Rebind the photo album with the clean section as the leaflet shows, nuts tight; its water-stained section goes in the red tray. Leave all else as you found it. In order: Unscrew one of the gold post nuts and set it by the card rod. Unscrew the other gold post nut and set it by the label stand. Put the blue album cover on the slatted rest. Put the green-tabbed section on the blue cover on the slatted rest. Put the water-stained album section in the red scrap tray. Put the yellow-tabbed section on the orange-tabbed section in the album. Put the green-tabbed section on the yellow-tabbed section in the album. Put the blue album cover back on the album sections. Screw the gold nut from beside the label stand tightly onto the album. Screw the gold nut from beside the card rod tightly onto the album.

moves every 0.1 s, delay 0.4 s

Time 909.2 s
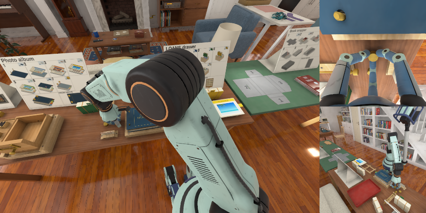C555 R438637320500600500465500406019t500484647i515509647m484510646e503531282 E490555

Rt500499500i500500501m501500500
Rt500498500i502501500m498501500
Rt500496500i504502500m497502500
Rt500490500i508505499m491505500
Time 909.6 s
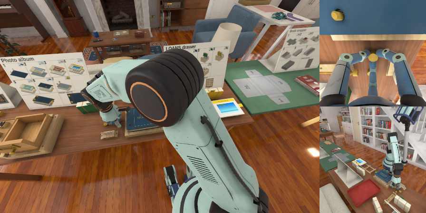C555 R438638320500600500465500406019t500484647i515509647m484510646e503531282 E490555

hold
Ri505503500m495502500
Ri502501500m499500500
hold
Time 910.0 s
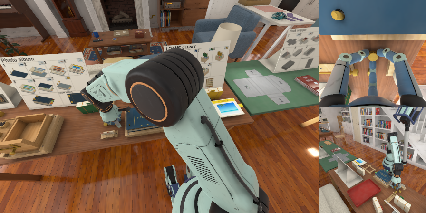C555 R438638320500600500465500406024t500481647i517510647m482511647e503531282 E490555

hold
hold
hold
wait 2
R500501500
